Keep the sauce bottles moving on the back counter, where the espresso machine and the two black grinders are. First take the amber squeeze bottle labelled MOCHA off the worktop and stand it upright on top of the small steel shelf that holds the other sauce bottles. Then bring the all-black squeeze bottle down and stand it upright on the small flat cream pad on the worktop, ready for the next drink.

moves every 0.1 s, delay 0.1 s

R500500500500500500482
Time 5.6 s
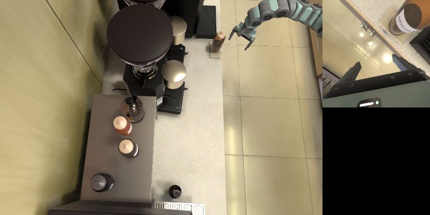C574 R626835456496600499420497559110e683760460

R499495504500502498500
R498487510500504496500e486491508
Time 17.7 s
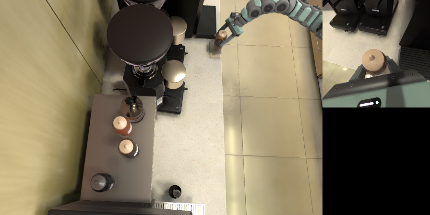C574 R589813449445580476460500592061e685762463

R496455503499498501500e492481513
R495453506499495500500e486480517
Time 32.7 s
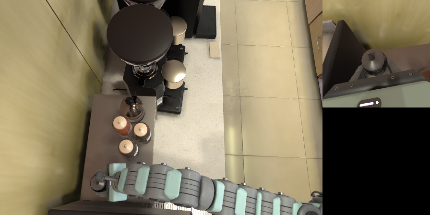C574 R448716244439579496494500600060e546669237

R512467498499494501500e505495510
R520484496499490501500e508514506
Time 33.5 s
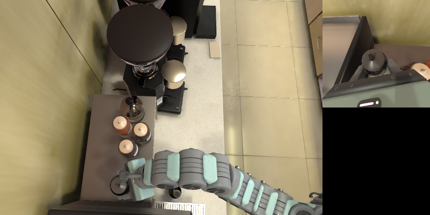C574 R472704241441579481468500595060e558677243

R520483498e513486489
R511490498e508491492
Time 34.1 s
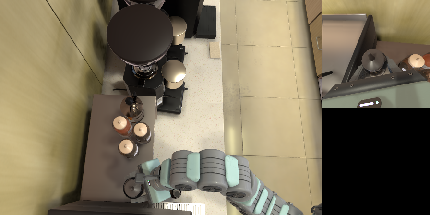C574 R479699240442579480467500594060e562674240

B498497500
B495491500
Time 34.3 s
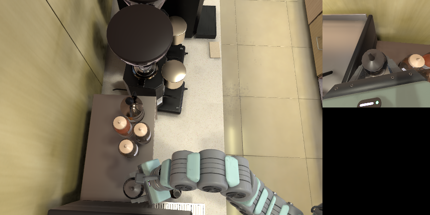C574 R479699240442579480467500594060e562674240

B490484500
B485477500
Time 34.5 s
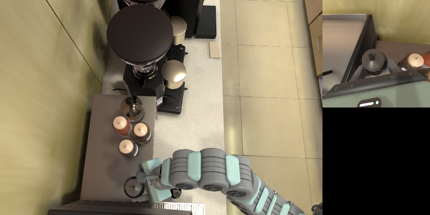C574 R481699242442579480467500594060e564674243

B481471500
B477465499
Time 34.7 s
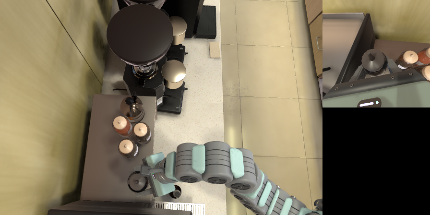C574 R484699248442579480467500594060e569674249

B474459499
B471454500
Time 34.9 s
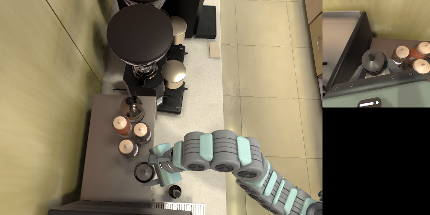C574 R490699256442579480467500594060e575674258

R500498500 B468451500
B466448500
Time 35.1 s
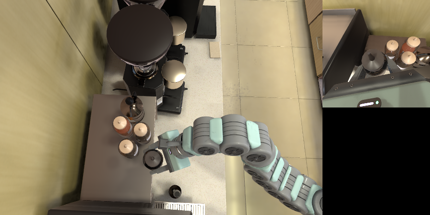C574 R497699267442579480467500594060e582674269

B464445499
B463443499
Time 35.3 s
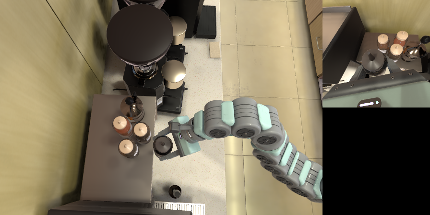C574 R505699278442579480467500594060e590674281

B463442500
B463442500
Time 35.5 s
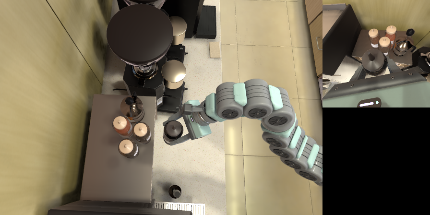C574 R514699291442579480467500594060e599674294

B464443500
B465445499
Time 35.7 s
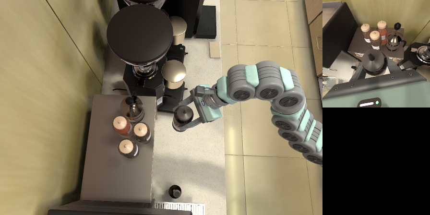C574 R523699304442579480467500594060e607674306

B466447499
B468451500
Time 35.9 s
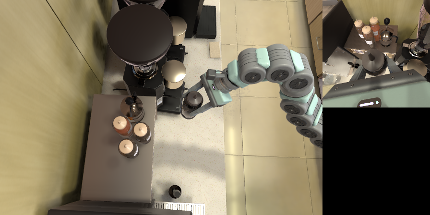C574 R531699316442579480467500594060e615674318

B471455500
B475460500
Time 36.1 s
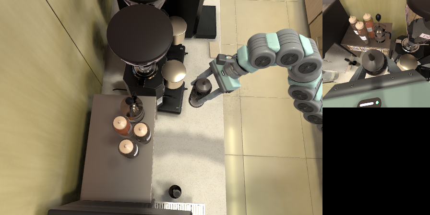C574 R538699327442579480467500594060e622674328

B478465500
B482472500
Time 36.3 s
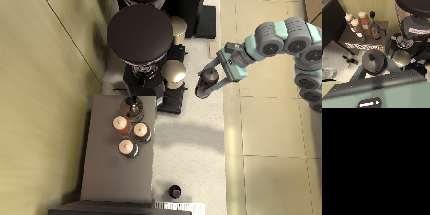C574 R544699335442579480467500594060e628674336

B486478499
B490485500
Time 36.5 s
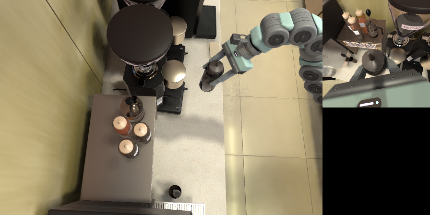C574 R548699341442579480467500594060e631674341

B494492500
hold
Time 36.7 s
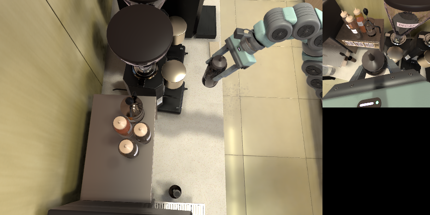C574 R550699344442579480467500594060e633674343

hold
hold
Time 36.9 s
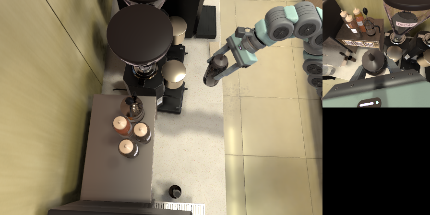C574 R550699344442579480467500594060e633674343

hold
R496505507500501500500
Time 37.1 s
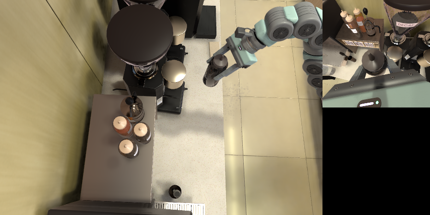C574 R550699344442579480467500594060e633674343

R492512515
R490521524500502500500
